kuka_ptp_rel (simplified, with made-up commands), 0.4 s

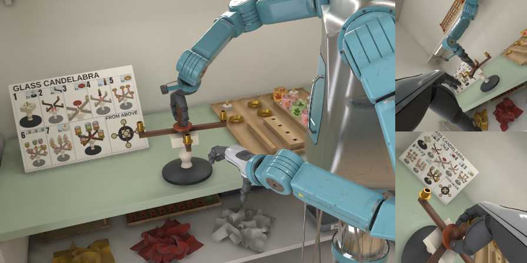R joints 83 24 -102 91 51 -99 130, 509 -184 187, 0 -1 -100, 51 -86 1, 33, tips 13 22 124, 24 70 125, 6 70 125. L joints -24 29 -13 133 45 -32 -28, 325 113 173, 39 -37 -84, -62 57 -54, 96, tips 15 12 123, 21 -106 124, 4 -106 125. Torso joints 417. Base. Camera 171 1050 763, 21 -87 -44, -98 -19 -8

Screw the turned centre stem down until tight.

R: PTP_REL {A1 5.35, A2 14.45, A3 -8.02, A4 13.65, A5 -10.74, A6 31.01, A7 -35.01}
R: GRIP(32.0)
R: SET_thumb({thumb_x 1.6, thumb_y 3.0, thumb_z 0.0})
R: SET_index({index_x -0.5, index_y -2.0, index_z 0.0})
R: SET_middle({middle_x 0.0, middle_y -1.3, middle_z 0.0})
L: PTP_REL {A1 0.00, A2 -0.01, A3 0.08, A4 0.13, A5 -0.03, A6 -0.13, A7 0.08}
